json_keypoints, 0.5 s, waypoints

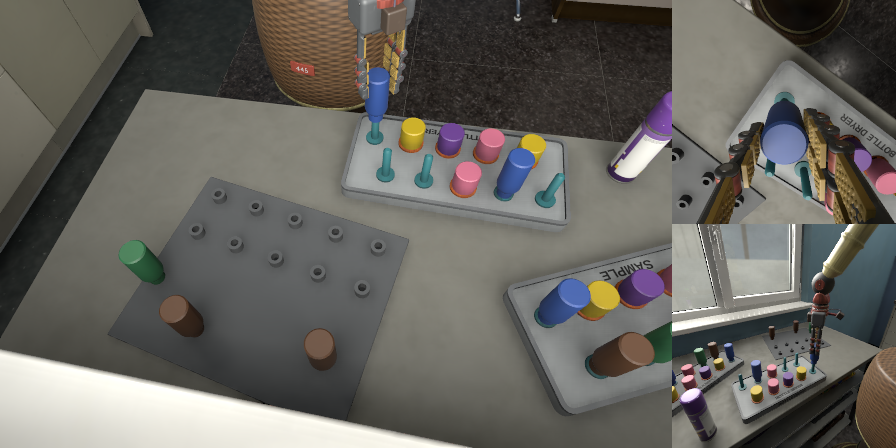R 346 230 169, 1 0 -100, -73 68 -1, 42. Base. Camera 932 406 711, -46 -22 -86, -37 93 -4
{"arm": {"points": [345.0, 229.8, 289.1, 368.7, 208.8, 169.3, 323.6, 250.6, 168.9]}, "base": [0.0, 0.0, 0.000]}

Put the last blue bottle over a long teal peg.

{"arm": {"points": [345.3, 230.2, 236.9, 368.7, 209.5, 117.1, 324.1, 250.8, 116.7]}, "base": [-0.1, 0.2, 0.000]}
